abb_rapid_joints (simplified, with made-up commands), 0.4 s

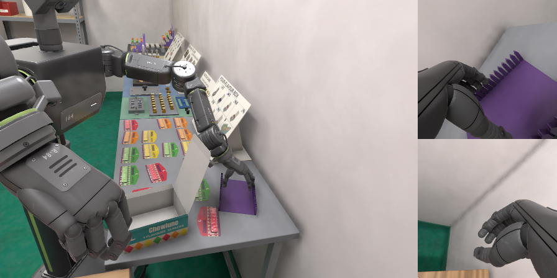R joints 139 61 -129 61 110 -68 -6, 570 -512 405, 0 0 -100, 100 0 0, 13, tips 13 26 105, 20 52 105, 5 52 105, -8 33 56, -18 32 50. L joints 86 17 -117 73 47 -51 89, 653 79 47, 7 1 -100, -99 -10 -7, 76, tips 12 5 104, 18 -83 105, 3 -84 105, -10 -84 102, -23 -84 88. Torso joints 746. Base. Camera 721 -669 643, -21 85 -49, 96 27 6
T_ROB_R: MoveAbsJ [138.6,61.2,-128.7,61.1,109.8,-68.3,-5.9], v10, fine, tool0;
T_ROB_R: g_MoveTo 13.1;
T_ROB_R: Set_thumb [12.7,26.4,104.7];
T_ROB_R: Set_index [19.6,52.1,105.1];
T_ROB_R: Set_middle [5.2,52.0,105.5];
T_ROB_R: Set_ring [-8.4,33.4,55.8];
T_ROB_R: Set_little [-18.1,32.4,50.3];
T_ROB_L: MoveAbsJ [86.2,17.4,-117.0,73.1,46.6,-50.7,89.3], v10, fine, tool0;
T_ROB_L: g_MoveTo 75.9;
T_ROB_L: Set_thumb [12.4,4.9,104.3];
T_ROB_L: Set_index [18.1,-83.4,105.2];
T_ROB_L: Set_middle [3.4,-83.8,105.0];
T_ROB_L: Set_ring [-10.1,-84.1,102.0];
T_ROB_L: Set_little [-23.0,-84.1,87.8];
Set_torso [745.8];
Set_base [0.0,0.0,0.0];

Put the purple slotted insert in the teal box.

T_ROB_R: Set_thumb [12.8,26.5,104.7];
T_ROB_R: Set_index [19.7,51.8,105.3];
T_ROB_R: Set_middle [5.2,52.2,105.6];
T_ROB_R: Set_ring [-8.6,34.1,55.2];
T_ROB_R: Set_little [-17.9,32.3,50.2];
T_ROB_L: MoveAbsJ [83.1,16.4,-117.1,70.2,44.3,-49.0,90.2], v60, fine, tool0;
T_ROB_L: g_MoveTo 75.8;
T_ROB_L: Set_thumb [12.3,5.0,104.2];
T_ROB_L: Set_index [18.1,-83.5,105.2];
T_ROB_L: Set_middle [3.3,-83.6,105.0];
T_ROB_L: Set_little [-23.3,-84.8,87.5];
Set_base [0.2,0.1,0.0];
